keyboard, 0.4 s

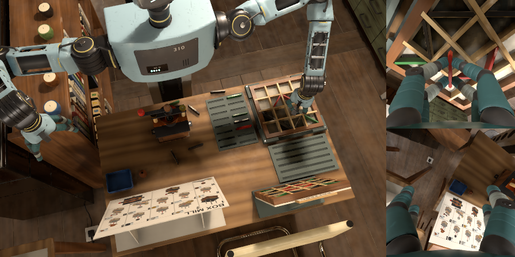R -439 879 307, 0 100 0, 73 0 68, 112, tips 19 -66 131, 19 66 131, -19 66 131, -19 -66 131. L 406 1181 550, 5 100 6, -84 1 54, 0, tips 18 7 130, 19 -9 131, -19 -8 130, -19 8 130. Base. Camera 1232, -2 93 36, 100 2 0

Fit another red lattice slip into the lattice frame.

L> a2 f8 s2
